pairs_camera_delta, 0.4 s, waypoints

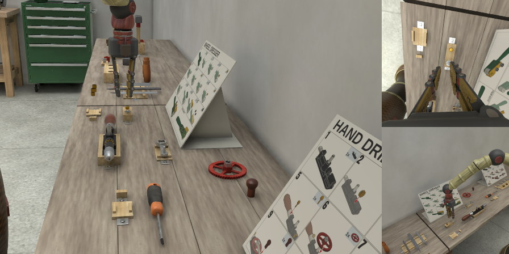R -230 -125 1401, -4 94 32, 93 -8 35, 26. Base. Camera 1255, 4 -94 -34

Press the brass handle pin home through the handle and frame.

position x=+2 y=+16 z=+60 rotation rx=+0.6 ry=-3.4 rz=-1.2 | base forward=+0 left=+0 turn_left=+0.0
